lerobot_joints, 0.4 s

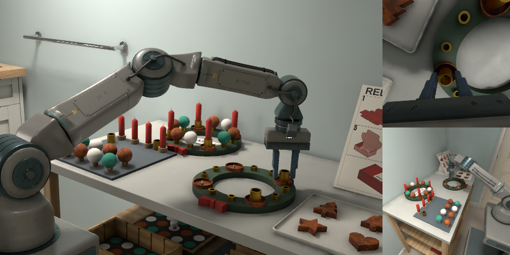R joints 8 62 -56 60 48 79 90, 621 -352 46, 1 -1 -100, -57 82 -1, 35. Torso joints 394. Base. Camera -450 -787 491, 79 55 -28, 58 -82 3
{"j1.pos": 8.1, "j2.pos": 61.6, "j3.pos": -56.4, "j4.pos": 59.6, "j5.pos": 48.2, "j6.pos": 79.0, "j7.pos": 90.3, "grip.pos": 32, "t1.pos": 394.5, "forward.pos": 0.0, "left.pos": 0.0, "turn_left.pos": 0.0}

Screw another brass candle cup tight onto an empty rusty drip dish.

{"j1.pos": 10.5, "j2.pos": 58.8, "j3.pos": -49.0, "j4.pos": 59.7, "j5.pos": 41.5, "j6.pos": 76.4, "j7.pos": 42.9, "grip.pos": 32, "t1.pos": 394.4, "forward.pos": 0.0, "left.pos": 0.0, "turn_left.pos": 0.0}
